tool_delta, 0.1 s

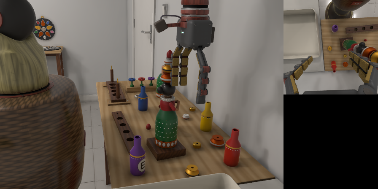R 120 203 584, 0 100 0, -21 0 98, 127. Camera 450, 0 34 94, 100 -1 0

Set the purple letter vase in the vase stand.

R532494510500500493460
